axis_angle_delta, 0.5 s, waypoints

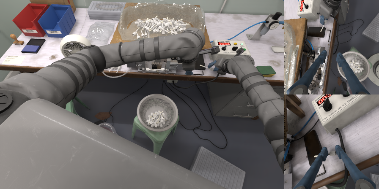R 810 -115 767, 60 26 -76, 6 -96 -28, 26. L 606 20 897, 48 -13 -87, -85 -32 -42, 35. Camera 82 29 1412, 47 22 -85, 42 -91 0

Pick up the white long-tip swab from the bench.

right position: 0.1 -0.1 -0.1; gripper: 1.4
left position: 0.0 0.0 0.0
